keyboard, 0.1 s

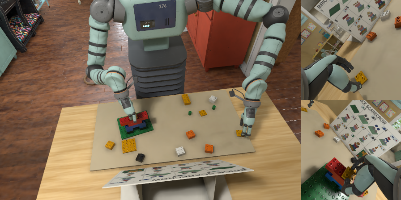R -130 697 526, 6 99 15, 29 13 -95, 16, tips 14 19 91, 15 59 91, 5 37 55. L 354 765 480, -1 100 0, 15 0 99, 40, tips 13 -13 104, 18 -65 105, 4 -65 105. Base. Camera 1594, -6 75 66, 100 8 0

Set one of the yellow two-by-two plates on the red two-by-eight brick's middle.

R> f1 x15
